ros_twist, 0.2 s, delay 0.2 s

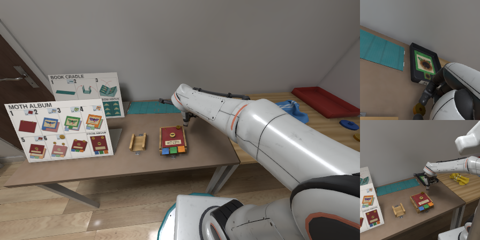R 529 138 87, 2 0 -100, 95 -33 2, 9, tips 25 45 154, 25 86 156, 9 64 89, -15 60 79, -31 59 72. Base. Camera 22 161 594, 71 4 -70, 6 -100 0

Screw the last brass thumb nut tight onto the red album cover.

twist: {linear: {x: -0.077, y: 0.206, z: 0.003}, angular: {x: -0.02, y: -0.03, z: 0.69}}
gripper: {position: 0.000}
thumb: {thumb_x: 0.000, thumb_y: 0.000, thumb_z: 0.000}
index: {index_x: 0.000, index_y: 0.000, index_z: 0.000}
middle: {middle_x: 0.000, middle_y: 0.000, middle_z: 0.000}
ring: {ring_x: 0.000, ring_y: 0.000, ring_z: 0.000}
little: {little_x: 0.000, little_y: 0.000, little_z: 0.000}
cmd_vel: {linear: {x: 0.000, y: 0.000}, angular: {z: 0.00}}
